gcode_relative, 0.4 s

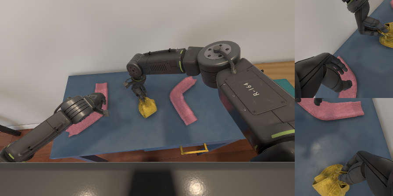R 455 28 175, -53 -40 -75, 55 51 -66, 0, tips 11 32 105, 14 42 105, 2 42 105, -11 39 102, -23 39 92. L 398 204 213, 0 0 -100, -100 1 0, 24, tips 13 -21 104, 18 -57 106, 4 -58 105, -10 -58 102, -23 -60 92. Base. Head 0 60. Camera 121 2 776, 50 0 -87, 0 -100 0

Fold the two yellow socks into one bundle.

T1 G91 G1 X-0.3 Y-0.1 Z-0.5
T1 M100 (middle) 0.4 -1.0 -0.5
T2 G91 G1 X0.0 Y0.0 Z0.0 A0.0 B0.0 C0.0 S23.6
